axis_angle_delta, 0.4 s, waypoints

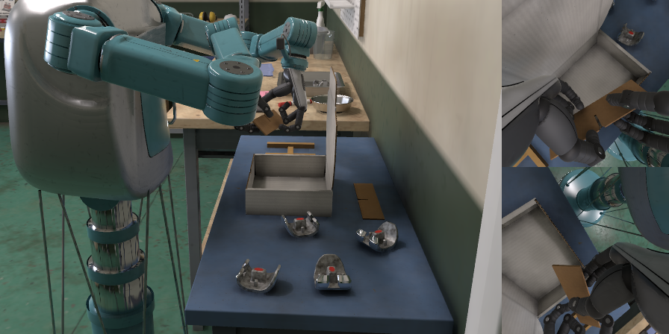R 365 31 1054, 72 36 -60, -66 10 -74, 31, tips 15 24 124, 21 70 125, 4 69 125. L 384 77 1038, -70 -15 -70, -71 24 66, 26, tips 17 -19 107, 17 -74 108, 6 -45 62. Base. Camera 446 -1226 1400, -8 94 -34, 100 8 -1

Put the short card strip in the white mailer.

right position: -0.1 -0.1 0.1; rotation: 0.60 0.76 0.26 0.3; gripper: 2.1; thumb: 0.0 0.5 0.0; index: 0.0 -0.5 0.0; middle: 0.0 -0.4 0.0
left position: 0.0 0.1 0.0; rotation: 0.22 -0.96 -0.15 0.5; gripper: 1.0; thumb: -0.1 -0.8 -0.2; index: 0.1 0.9 -0.3; middle: 0.0 0.0 0.0
base: 0.0 0.0 0.0
